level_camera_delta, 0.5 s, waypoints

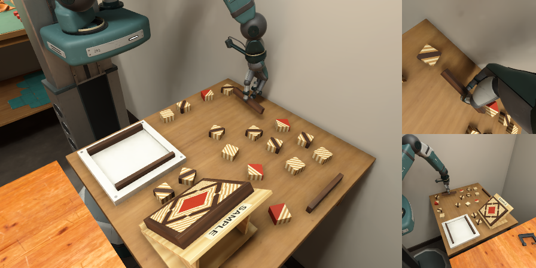R 163 527 775, -32 87 -37, 76 47 45, 0, tips 15 37 124, 16 59 125, 6 44 65. Base. Camera 575, 0 67 75, 100 0 0

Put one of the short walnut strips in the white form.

R395466429494484505499t501508498i501491497m500500498 B500500500
